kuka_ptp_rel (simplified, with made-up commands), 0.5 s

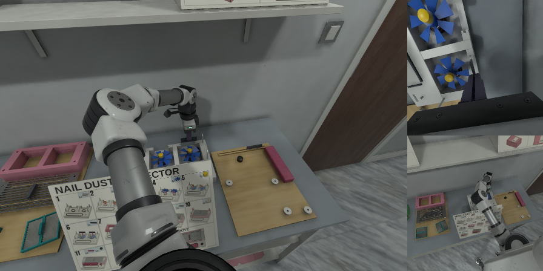R joints -21 107 125 72 61 65 51, 854 -78 80, -1 2 -100, 100 1 -1, 3. Torso joints 677. Base. Camera 250 -17 673, 70 -15 -70, -21 -98 0

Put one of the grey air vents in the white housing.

PTP_REL {A1 0.04, A2 -1.53, A3 -0.98, A4 -0.17, A5 4.04, A6 1.81, A7 -2.31}
GRIP(0.0)
